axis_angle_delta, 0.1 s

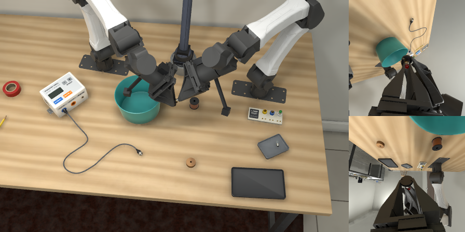R 277 19 171, 3 78 -63, -97 -14 -21, 29. L 270 54 184, 21 -79 -57, 65 -32 69, 10. Camera 926 191 1188, -50 -13 -86, -22 98 -1

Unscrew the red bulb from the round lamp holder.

right position: -0.2 -0.1 0.0; rotation: 0.29 -0.73 -0.62 3.2; gripper: 2.4
left position: -0.2 -0.1 -0.1; rotation: -0.20 0.79 0.58 21.0; gripper: 0.7
